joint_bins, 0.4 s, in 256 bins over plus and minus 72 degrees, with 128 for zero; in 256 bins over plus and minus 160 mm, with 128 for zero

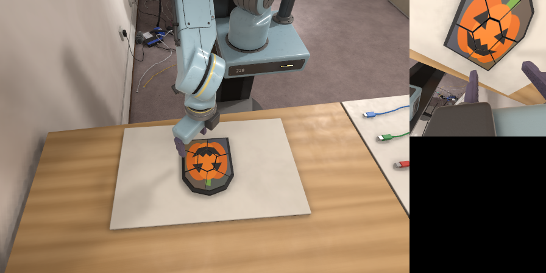R joints 52 41 35 107 -47 50 -56, 497 -231 104, -1 0 -100, 70 -71 -1, 72. Torso joints 476. Base. Camera 810 -260 575, -53 6 -84, 13 99 -1

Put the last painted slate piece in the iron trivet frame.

132 124 130 128 130 131 123 254 128 128 128 128
